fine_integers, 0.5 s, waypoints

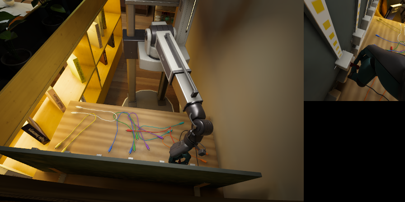R 765 11 157, 50 20 -84, -15 -94 -31, 0, tips 16 37 105, 19 56 104, 7 33 70, -8 28 63, -17 31 56. Base. Camera 907 -211 899, -57 15 -81, 12 99 9
76501,1089,15737,-27666,3228,-7139,0,1648,3656,10521,1918,5582,10379,674,3254,6965,-789,2847,6342,-1710,3103,5599,0,0,0

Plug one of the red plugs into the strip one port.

76563,1088,15610,-27663,3241,-7115,0,1628,3432,10463,1911,5767,10410,671,3276,6913,-796,2841,6297,-1696,3094,5594,-13,1,1
